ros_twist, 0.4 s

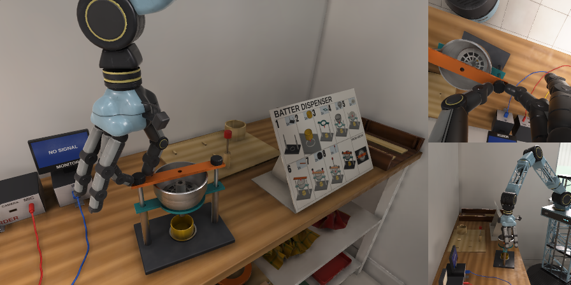R 761 65 221, 0 0 -100, 36 93 0, 21, tips 0 -25 176, 30 100 174, 0 20 178, -30 100 174. Camera 465 406 520, 32 -82 -47, -93 -37 2

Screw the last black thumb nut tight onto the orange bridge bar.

twist: {linear: {x: 0.002, y: -0.001, z: 0.000}, angular: {x: 0.00, y: 0.01, z: -1.81}}
gripper: {position: 0.006}
thumb: {thumb_x: 0.000, thumb_y: 0.000, thumb_z: 0.000}
index: {index_x: 0.000, index_y: -0.003, index_z: 0.001}
middle: {middle_x: 0.000, middle_y: 0.000, middle_z: 0.000}
ring: {ring_x: 0.000, ring_y: -0.003, ring_z: 0.001}
